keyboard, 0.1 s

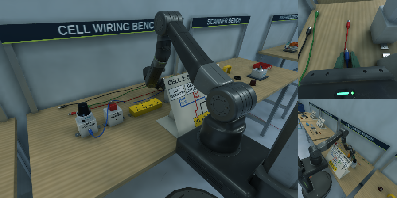R 129 534 1067, 54 70 46, 65 0 -76, 21. Base. Camera 553, 1 51 86, 100 -2 0

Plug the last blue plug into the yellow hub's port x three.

> x4
